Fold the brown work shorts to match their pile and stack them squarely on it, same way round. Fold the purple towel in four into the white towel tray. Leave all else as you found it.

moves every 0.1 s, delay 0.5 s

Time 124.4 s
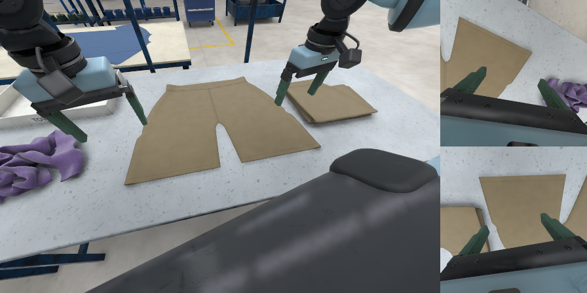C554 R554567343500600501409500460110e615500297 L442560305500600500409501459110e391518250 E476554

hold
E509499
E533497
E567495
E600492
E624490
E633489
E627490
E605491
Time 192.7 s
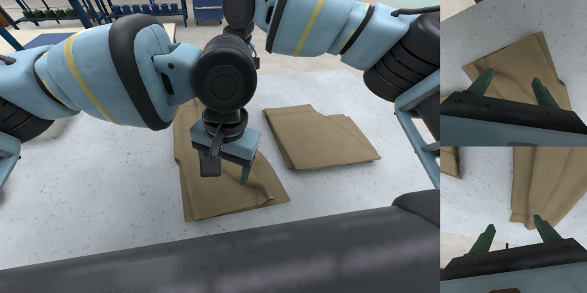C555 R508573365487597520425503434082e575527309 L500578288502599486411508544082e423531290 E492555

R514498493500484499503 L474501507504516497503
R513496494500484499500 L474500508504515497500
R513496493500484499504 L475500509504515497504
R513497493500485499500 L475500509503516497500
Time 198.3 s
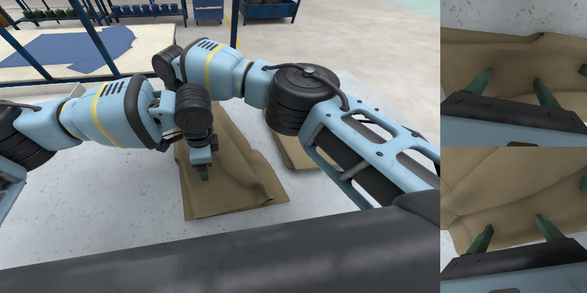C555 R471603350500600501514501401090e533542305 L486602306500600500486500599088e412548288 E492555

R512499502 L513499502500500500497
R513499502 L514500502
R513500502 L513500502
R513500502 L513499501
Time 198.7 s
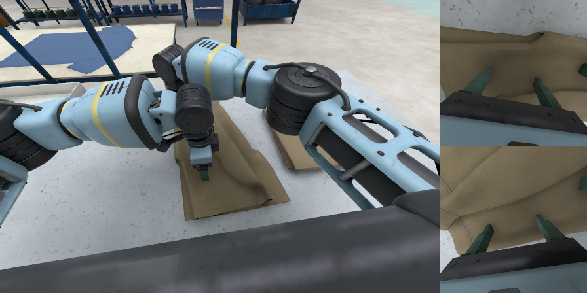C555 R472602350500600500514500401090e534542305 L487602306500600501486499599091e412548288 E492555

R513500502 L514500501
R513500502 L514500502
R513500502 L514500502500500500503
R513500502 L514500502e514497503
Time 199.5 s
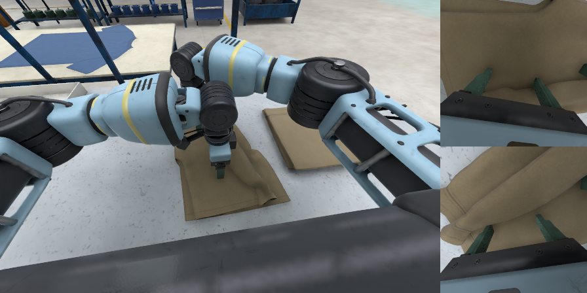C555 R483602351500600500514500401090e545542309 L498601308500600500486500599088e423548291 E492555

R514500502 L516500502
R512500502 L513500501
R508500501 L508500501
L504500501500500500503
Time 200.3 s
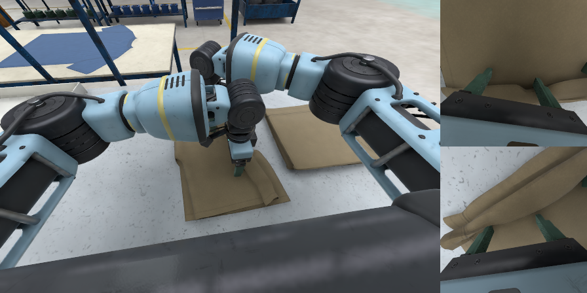C555 R494602353500600500514500401090e557541310 L510601309500600500486500599088e435547292 E492555

hold
R502500501 L503500500500500499500
R505500501 L508500501500500498500
R509500502 L512500501501500497503
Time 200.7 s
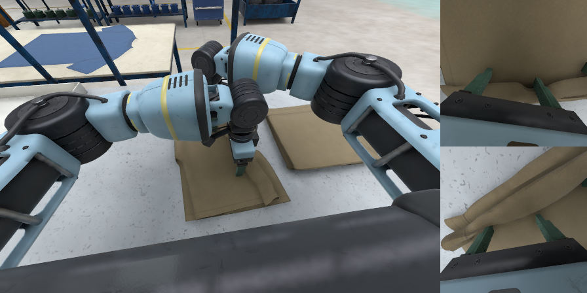C555 R495602353500600500514500401090e558541311 L511601310500600500486500599088e436547292 E492555

R511500502 L514500501501500496500
R512500502 L515500502500500496500
R512500503 L515500502500500496497
R513500503 L515500501501500496500
R513500502 L515500501501500496500
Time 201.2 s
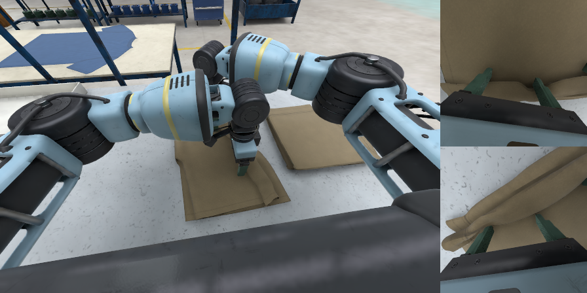C555 R496602353500600500514500401090e559541311 L513601310502600500486500599088e437547292 E492555

R513500503 L515500502500500496500
R513500503e510497500 L515499501500500496500
R513500503e511495499 L515499501501500496500
R514499503 L514499501501500496503
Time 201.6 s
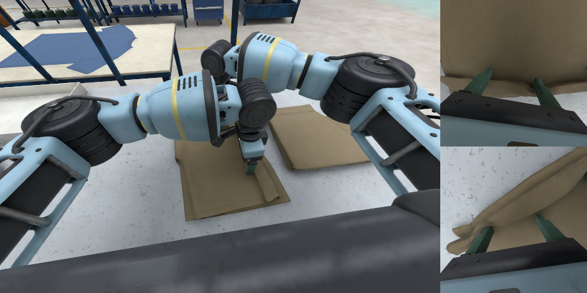C555 R502602355500600500514500401090e563541311 L519601311508600501486500599088e440549292 E492555

R514499503 L514500501501500496500
R515501503 L515500501500500496500
R516500504 L516499501500500496497
R516499504 L515499500501500495500
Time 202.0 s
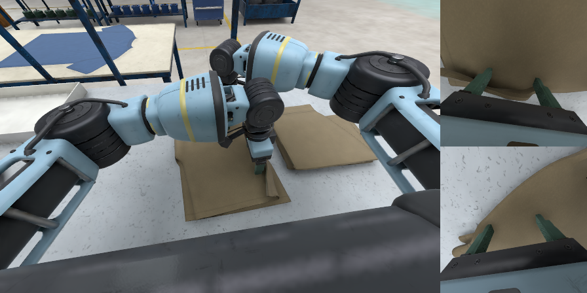C555 R507602355500600500514500401090e568540311 L526601311513599502486500599088e444550292 E492555

R514498503 L513499500501500495500e503500500
R512498502 L509498501501500496500
R510496501 L506496501500500497500
R508494501 L504494500500500498500
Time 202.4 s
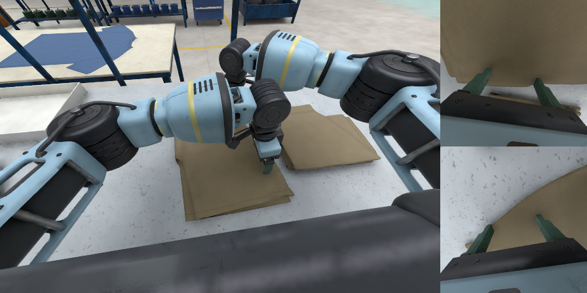C555 R514602357500600500514500401090e573540310 L532601312519598502486500599090e447551292 E492555

R507491501 L503492500500500498503
R506487501 L503489500
R505484501 L502486501500500499500
R504483501 L501485500501500499500
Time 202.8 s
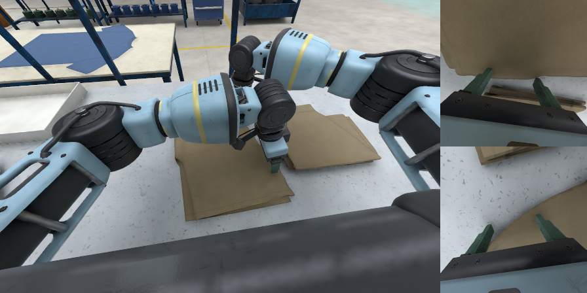C555 R520601358500600500514500401090e577540310 L537600312525597504486500599088e449551291 E492555

R502486500 L500487500501500499500
R501490500 L500491500500500499500
R500495500e499494500 L500496501
hold
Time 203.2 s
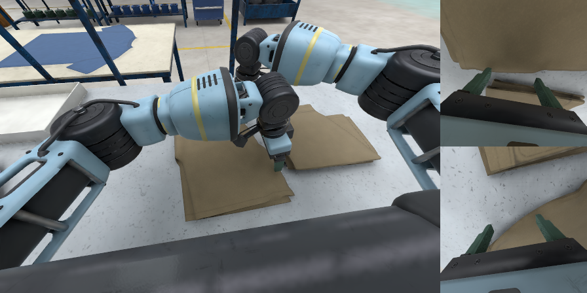C555 R522596358500600500514500401090e580538309 L539596312527596504486500599091e449550291 E492555

L500500500
hold
hold
hold
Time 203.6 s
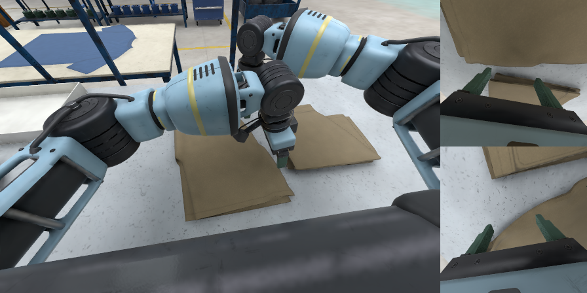C555 R523591358500600500514500401090e581535309 L539591312529596504486500599091e449548292 E492555

L494496500500500501500
L486492500500500502500
L478488501500500503500
L473486501499500504500
L471487501499500504500
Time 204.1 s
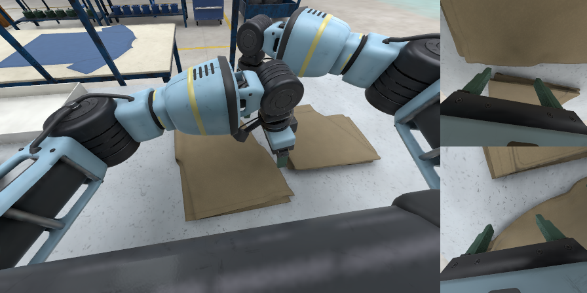C555 R523591358500600500514500401090e581534309 L539591312529596504486500599091e449548292 E492555

L471491501499500504500e480489501
L471495502500500503500
L470498502500500503497
L470500501
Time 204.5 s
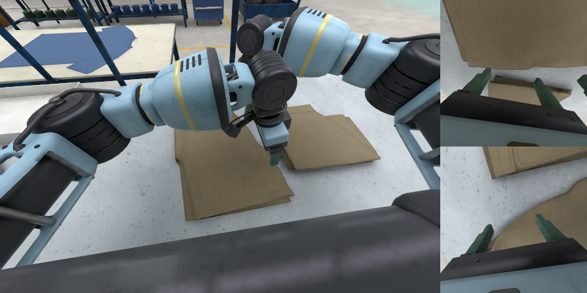C555 R523591358500600500514500401090e581534309 L532587312526597504486500599091e445546292 E492555

L470500502499500502500
L470500502
L470501502500500501497
L469501502500500502500
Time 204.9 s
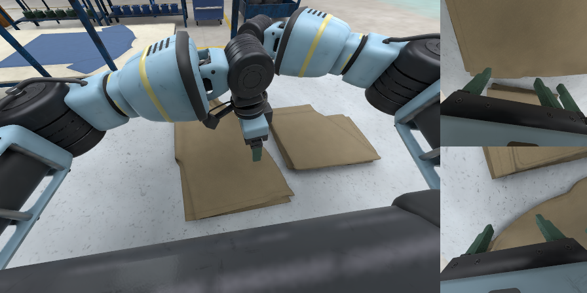C555 R523591358500600500514500401090e581534309 L519583313521598504486499599090e436542293 E492555

L469501502
L469501503499501501500
L469502503499500501497e476498492
L469502503500500502500
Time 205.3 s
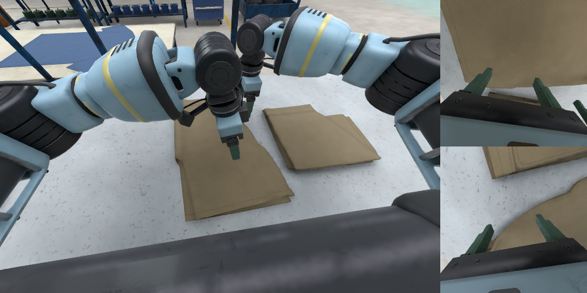C555 R523591358500600500514500401090e581534309 L506583313519598503486500599085e425543291 E492555

L469502503
L468503503500500501500
L469504503499500502500
L475504502
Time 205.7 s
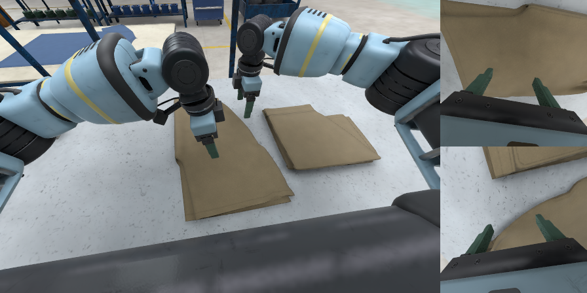C555 R523591358500600500514500401090e581534309 L492584314517598502487500599082e413544288 E492555

L483502502
L492501501
hold
hold
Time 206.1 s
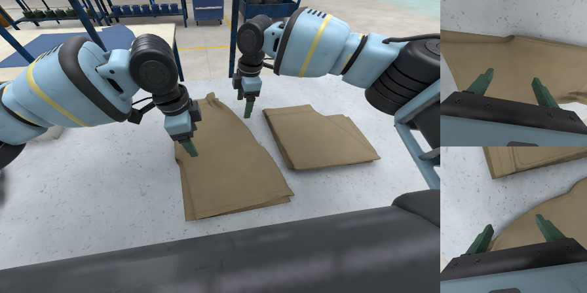C555 R523591358500600500514500401090e581534309 L478585316515599503486500599082e403544284 E492555

hold
R495497501502500500495
R490495503503500500486
R484493504504500500500
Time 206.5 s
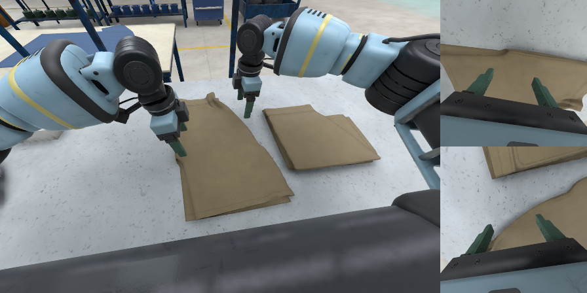C555 R523591358500600500514500401090e581534309 L472586316514599502487500599082e397545281 E492555

R481492505504500501491
R479492506505500501500
R479493506505500501491
R479494506505500501500
R480495506505500501491
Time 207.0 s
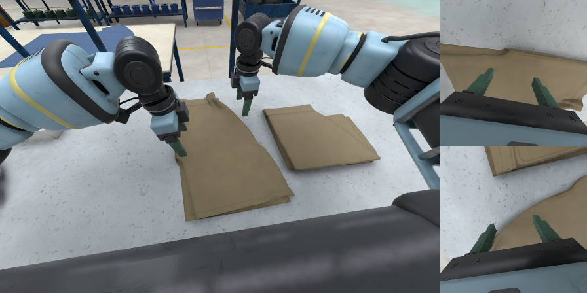C555 R521590359500600502514502401076e579534309 L472586316514599502487500599082e397545281 E492555

R479497506505500501500
R479498506505500501491
R480498507505500501500e484497500
R480499507505500501493e482495500
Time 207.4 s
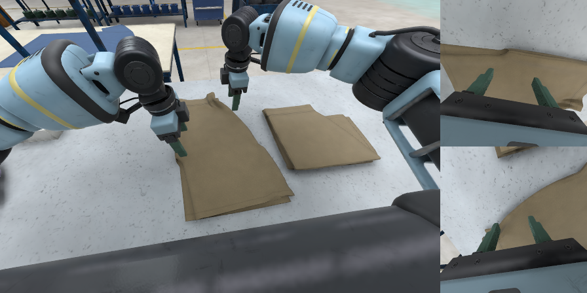C555 R513587361499600509514509401058e573533310 L472586316514599502487500599082e397545281 E492555

R478500507505500501500
R477501507506500501493
R475504508506500501500
R474504508506500501493
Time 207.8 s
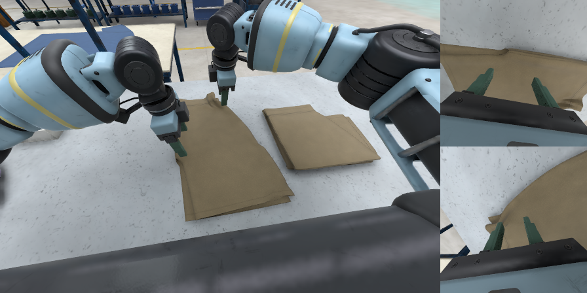C555 R504585364498599516513516402040e566532310 L472586316514599502487500599082e397545281 E492555

R474505508506500501500
R475505509506500501493
R478507508506500501500
R481508507506500501495
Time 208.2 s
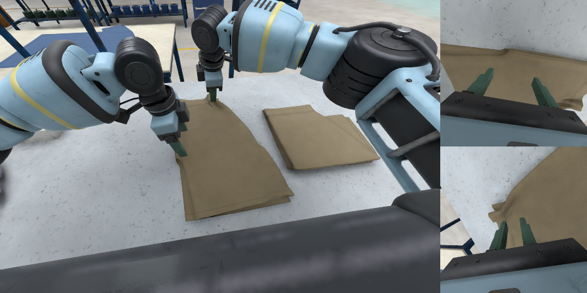C555 R494585368497597524513524404026e558531310 L472586316514599502487500599082e397545281 E492555

R486509506506500501500
R490509506506500501500
R494515505504500501500
R498520504
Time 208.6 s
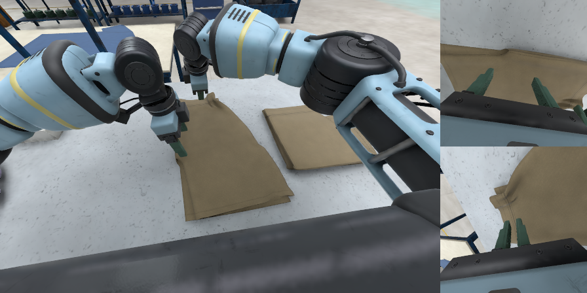C555 R483587372496595532513533406012e547534309 L472586316514599502487500599082e397545281 E492555

R500521503
R501518502
R505512502e504502501
R511504503
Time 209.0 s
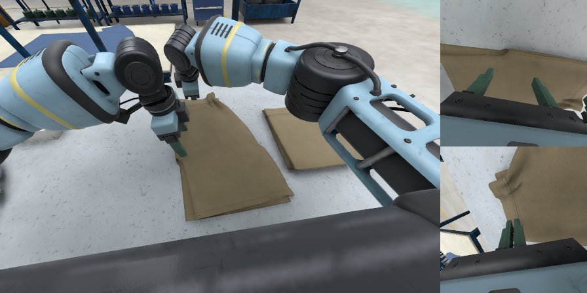C555 R477591375495591541513541410004e541536308 L472586316514599502487500599082e397545281 E492555

R518499504
R523499505
R527500506
R527500505
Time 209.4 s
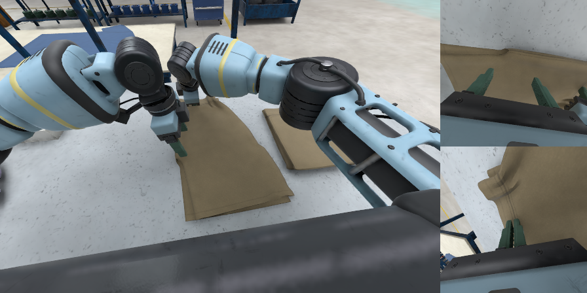C555 R476599376494591542513542410004e540541307 L472586316514599502487500599082e397545281 E492555

R526500505
R525500505
R524500505
R524500505e519495501
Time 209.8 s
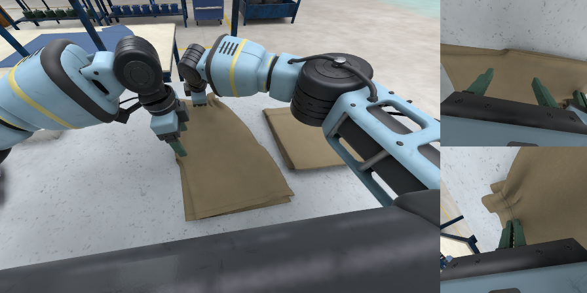C555 R484600377494591542512542410004e547540309 L472586316514599502487500599082e397545281 E492555

R522500505
R518499504
R514496501
R512491498498500500500
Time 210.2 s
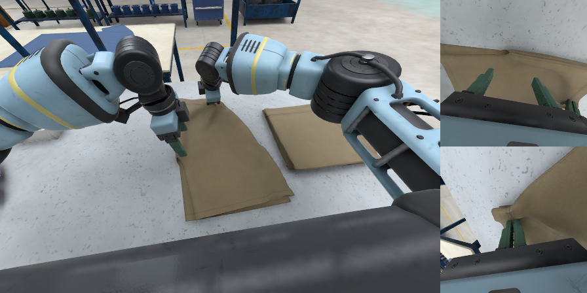C555 R495600379494591542512542410004e558540311 L472586316514599502487500599082e397545281 E492555

R509483495497500499500
R507478493497500499500
R505481494
R504486495499500500500
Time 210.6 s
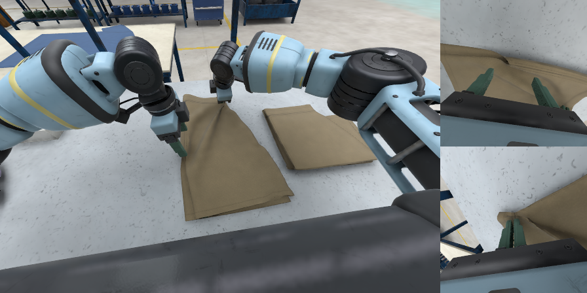C555 R504600381494591541512542410004e566539311 L472586316514599502487500599082e397545281 E492555

R501493497
hold
hold
hold
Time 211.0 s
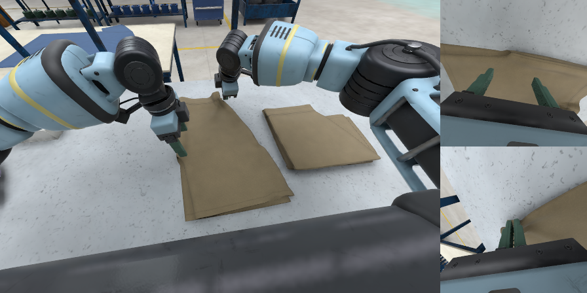C555 R508594379495592538513539409004e570535310 L472586316514599502487500599082e397545281 E492555

hold
R503497492498500500506
R505494483496500500517
R508490475494500500500
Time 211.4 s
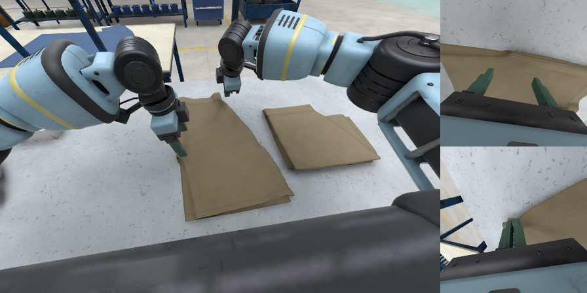C555 R509590378495593538513538408004e572534310 L472586316514599502487500599082e397545281 E492555

R509490469493500501512e520490496
R510491465492500501500e522491495
R510493465491499501510e521495495
R509494465491499501500e519494495
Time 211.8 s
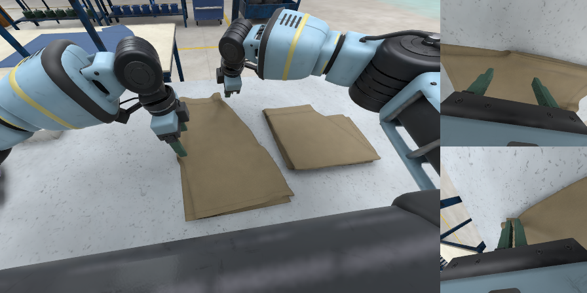C555 R510589375495593536513536408014e573533310 L472586316514599502487500599082e397545281 E492555

R508496465492500501511e517496495
R507497464492500501500
R507501464492499501511
R506501465492499501500
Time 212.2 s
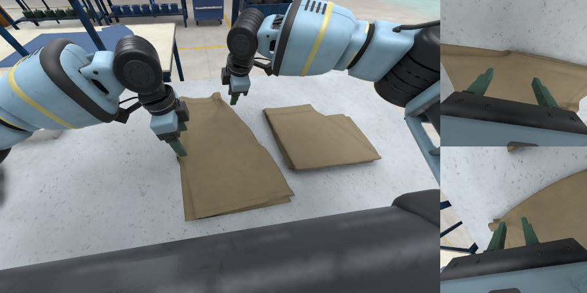C555 R513585362493596526512526404040e581529308 L472585316514599502487500599082e397545281 E492555

R506502465492500502510
R505504464493499502500e515501495
R505505466493499502505
R505504473494500502500
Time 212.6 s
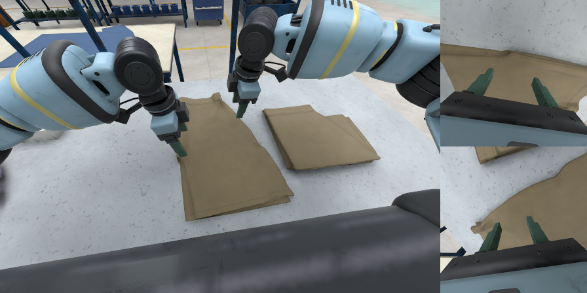C555 R516584346491599514512515402061e589529306 L472586316514599502487500599082e397545281 E492555

R504504481496500501500
R501503490
hold
hold
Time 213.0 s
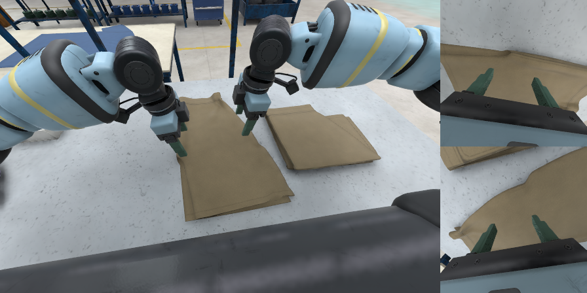C555 R518584331488599503513505401080e596529304 L472586316514599502487500599082e397545281 E492555

hold
R499503501500499499503 L501504500500499501500
R497508501500498498506 L503508501500499502504
R495512501500498498500 L504512501500498503500
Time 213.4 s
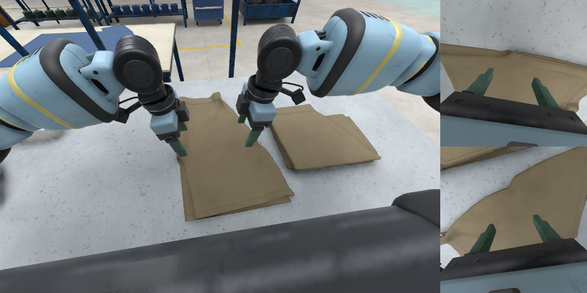C555 R519586324486599499513500401080e599531302 L472586316514599502487500599082e397545281 E492555

R494514501501498497504 L505515501499498503504
R496515501501498497500 L504516501499498503500
R497516501501498497500 L503515501499498503500e507502503
R498517501 L501515501500498502500
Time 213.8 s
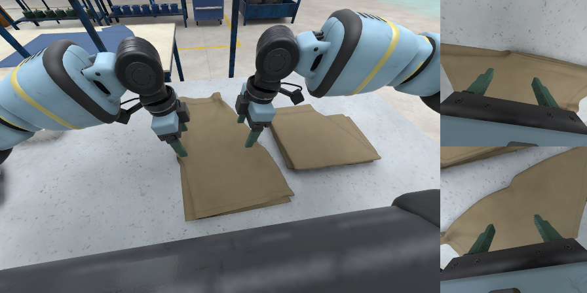C555 R519587324487599498514500401086e599531303 L473587316513599502486500599082e398545281 E492555

R499516501 L501515500
R500517500 L500516499
R500515500 L500513500
R500512500 L500510500
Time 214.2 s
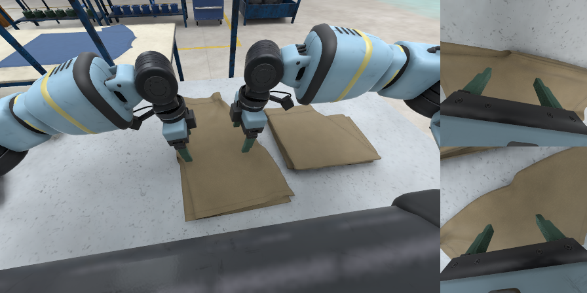C555 R517593324492600499517500401090e595533305 L475593317508600501483501599090e401547283 E492555

R500509500 L500508500
hold
R500502500
hold
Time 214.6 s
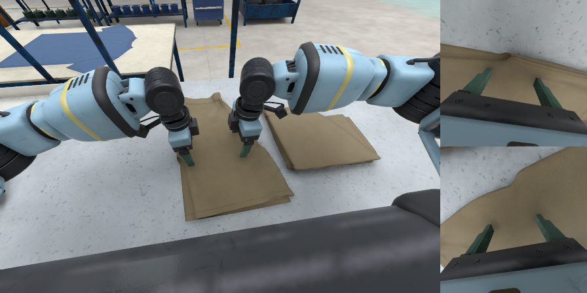C555 R517601324493600499518501402090e593537305 L475600317507600501482500598090e402550283 E492555

hold
R500502500500500500493 L500503500499500500494
hold
hold
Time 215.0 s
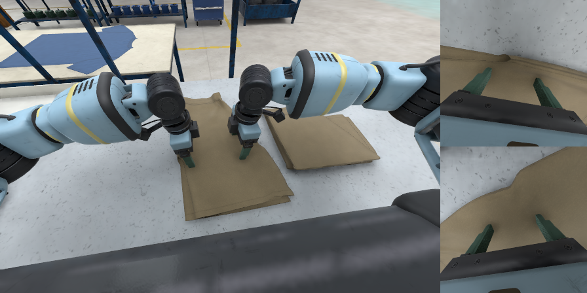C555 R517603325493600499518501402090e593539306 L475602317507600502482500598090e402552283 E492555

L500503499500501500497
hold
hold
R500502501500500500494 L500503500499500500496
Re500497500
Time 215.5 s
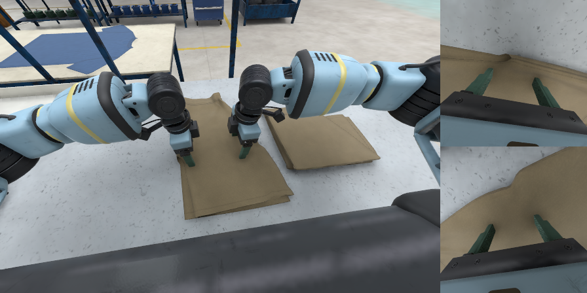C555 R517603325493600499518500402083e593539306 L475602317507600501481500598084e402552283 E492555

hold
R500502500501500500497
hold
hold
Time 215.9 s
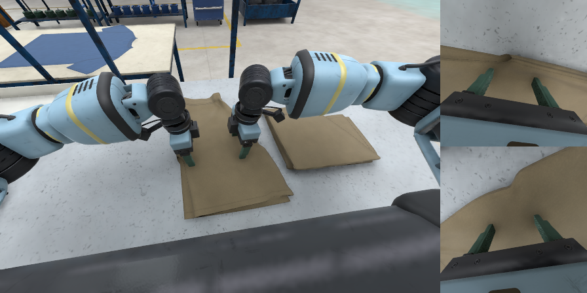C555 R517603324493600499518500402083e593539306 L475602317507600502482500598078e402551283 E492555

R500502501
hold
hold
R500502501500500500496 L500503500500500500493
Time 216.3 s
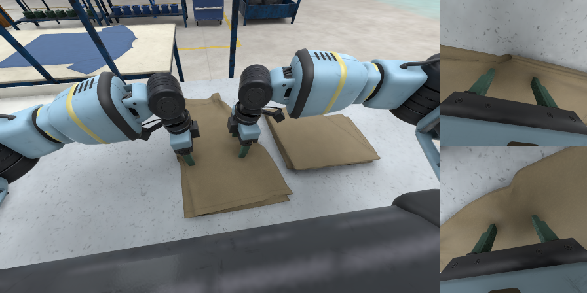C555 R517603324493600499518500402075e593538306 L475602317507600501482500598078e402552283 E492555

hold
hold
hold
R500502500500500500493 L499503499499500500493
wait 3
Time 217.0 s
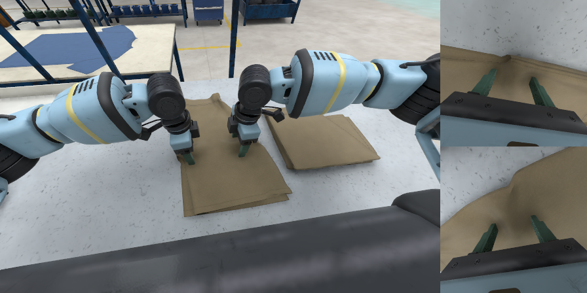C555 R517603325493600499518500402071e593538306 L475602317507600502482500598071e402552283 E492555

R500502501500500500494 L500503500500500500494
hold
R500502500500500500497
hold
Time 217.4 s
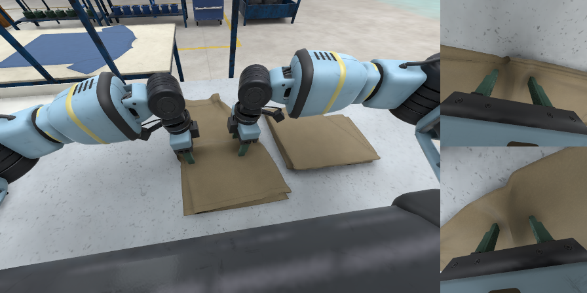C555 R517603324493600499518500402064e593538306 L475602317507600501482500598064e402552283 E492555

hold
R500502501500500500496 L499503500499500500493
hold
hold
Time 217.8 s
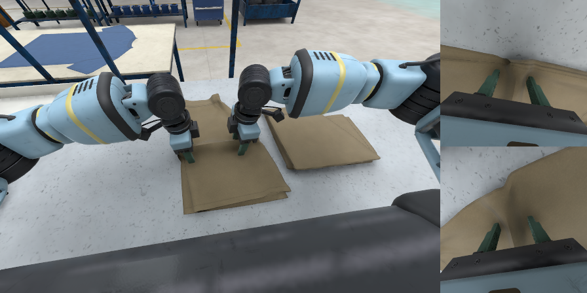C555 R517603325493600499518500402058e593538306 L475602317507600502482500598058e402552283 E492555

hold
hold
hold
hold
